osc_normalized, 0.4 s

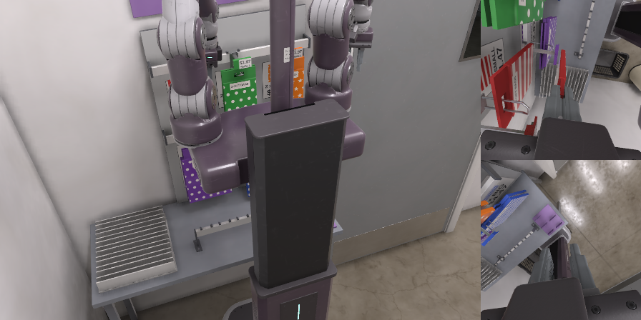R 244 -375 616, 0 -1 -100, -50 -87 0, 26. L 307 104 625, 5 9 -99, -100 2 -5, 4. Base. Camera -817 309 1184, 77 -20 -61, -30 -95 -6

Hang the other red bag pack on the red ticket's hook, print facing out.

[0.000, 0.001, 0.000, 0.000, 0.000, 0.000, 0.46, 0.231, 0.010, -0.020, 0.000, 0.000, 0.000, 0.99, 0.000, 0.000, 0.000]
